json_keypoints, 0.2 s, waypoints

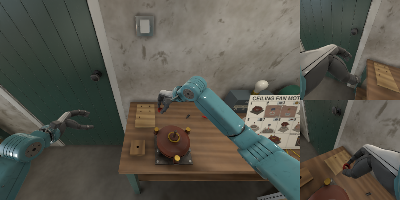R 529 -54 208, -8 24 -97, 94 34 1, 11, tips 15 28 125, 15 64 126, 7 44 68. L 462 286 201, 44 -63 -64, -82 -57 0, 69, tips 15 -5 124, 24 -89 126, 6 -88 125. Base. Head 0 43. Camera 137 0 631, 73 0 -68, 0 -100 0
{"right": {"points": [538.7, -82.6, 324.1, 514.6, -59.3, 207.8, 543.7, -48.8, 208.1], "thumb": [15.5, 27.7, 124.8], "index": [15.0, 63.6, 125.8], "middle": [6.7, 43.6, 68.5]}, "left": {"points": [408.6, 361.5, 277.2, 425.2, 260.4, 200.6, 497.9, 311.0, 200.7], "thumb": [15.0, -5.0, 124.2], "index": [24.1, -88.7, 125.8], "middle": [6.1, -88.3, 125.1]}, "base": [0.0, 0.0, 0.000], "head": [-0.002, 0.750]}

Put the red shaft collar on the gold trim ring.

{"right": {"points": [463.9, -136.8, 319.4, 444.4, -110.5, 203.6, 463.2, -103.8, 203.6], "thumb": [15.7, 33.6, 123.8], "index": [16.1, 58.3, 124.3], "middle": [6.6, 43.7, 68.4]}, "left": {"points": [409.3, 361.8, 277.3, 424.9, 260.7, 200.6, 498.1, 310.6, 200.8], "thumb": [15.1, -4.3, 124.2], "index": [24.0, -88.4, 125.8], "middle": [6.1, -88.5, 125.1]}, "base": [-0.2, 0.0, 0.000], "head": [-0.003, 0.748]}
